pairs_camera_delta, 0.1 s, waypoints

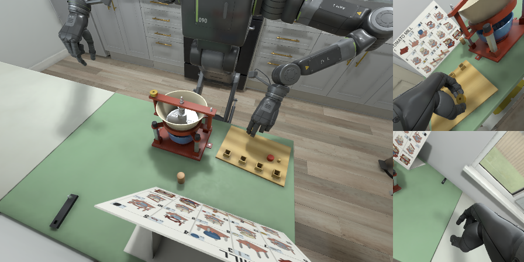R -396 -262 639, -3 65 76, -33 71 -62, 16, tips 15 25 124, 15 69 125, 7 44 74, -10 40 66, -21 39 60. L 220 -3 679, -3 65 76, 56 -62 55, 17, tips 15 -28 125, 23 -62 125, 6 -60 125, -10 -41 57, -22 -41 52. Base. Camera 562, 3 -65 -76

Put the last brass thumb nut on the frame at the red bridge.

R: position x=-1 y=+0 z=+0 grip=+1 thumb thumb_x=+0 thumb_y=+0 thumb_z=+0 index index_x=+0 index_y=+0 index_z=+0 middle middle_x=+0 middle_y=+0 middle_z=+0 ring ring_x=+0 ring_y=+0 ring_z=+0 little little_x=+0 little_y=+0 little_z=+0 | L: position x=-56 y=-78 z=-107 rotation rx=+0.7 ry=-4.5 rz=-5.3 grip=-14 thumb thumb_x=+2 thumb_y=-14 thumb_z=-4 index index_x=-1 index_y=+6 index_z=-2 middle middle_x=+0 middle_y=+7 middle_z=-3 ring ring_x=+0 ring_y=+0 ring_z=-1 little little_x=+0 little_y=+0 little_z=+0 | base forward=+0 left=+0 turn_left=+0.0
